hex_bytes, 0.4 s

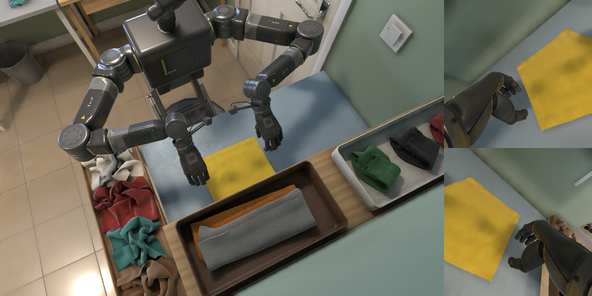R -105 959 320, 1 100 -2, 46 -2 -89, 45, tips 15 17 125, 21 77 125, 4 77 125, -13 78 122, -28 80 110. L 130 959 438, 1 100 -2, -46 2 89, 45, tips 15 -17 124, 21 -76 126, 4 -77 125, -13 -77 122, -28 -79 109. Base. Camera 1043, -3 92 40, 100 3 0

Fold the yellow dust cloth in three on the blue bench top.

8B063B92C7A680581B89380080080080080080080080080080080080080080080088A98C93085A80081C89F800800800800800800800800800800800800800800800800800800
